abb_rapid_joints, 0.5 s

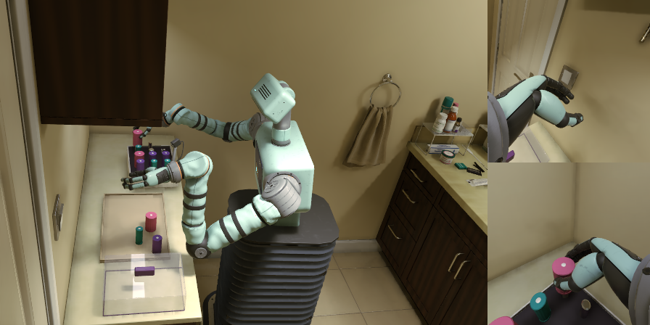R joints 24 53 1 115 52 -89 122, 567 -379 988, 60 38 -71, 56 -83 3, 34, tips 13 14 104, 18 60 105, 3 61 105. L joints 56 14 10 132 32 -130 128, 541 266 1212, 89 -30 -33, -35 -93 -11, 31, tips 13 -17 104, 18 -61 105, 4 -61 105. Torso joints 227. Base. Camera 432 1388 2013, -16 -83 -53, -99 10 14
T_ROB_R: MoveAbsJ [23.6,53.4,1.3,115.4,52.1,-88.6,121.8], vmax, fine, tool0;
T_ROB_R: g_MoveTo 34.1;
T_ROB_R: Set_thumb [12.8,14.1,104.1];
T_ROB_R: Set_index [18.3,60.3,105.3];
T_ROB_R: Set_middle [3.5,61.3,105.0];
T_ROB_L: MoveAbsJ [55.7,13.9,10.0,132.1,31.8,-130.2,127.7], vmax, fine, tool0;
T_ROB_L: g_MoveTo 31.3;
T_ROB_L: Set_thumb [12.8,-17.3,104.4];
T_ROB_L: Set_index [17.8,-61.2,105.3];
T_ROB_L: Set_middle [3.5,-61.2,105.1];
Set_torso [227.1];
Set_base [0.0,0.0,0.0];

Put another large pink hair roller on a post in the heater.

T_ROB_R: MoveAbsJ [20.4,50.6,-0.4,113.6,45.7,-82.4,119.6], vmax, fine, tool0;
T_ROB_R: g_MoveTo 19.6;
T_ROB_R: Set_thumb [13.6,25.0,102.5];
T_ROB_R: Set_index [17.5,53.2,103.1];
T_ROB_R: Set_middle [3.6,57.4,104.0];
T_ROB_L: g_MoveTo 31.2;
T_ROB_L: Set_thumb [13.0,-17.1,104.4];
T_ROB_L: Set_index [17.7,-61.3,105.2];
T_ROB_L: Set_middle [3.5,-61.4,105.1];
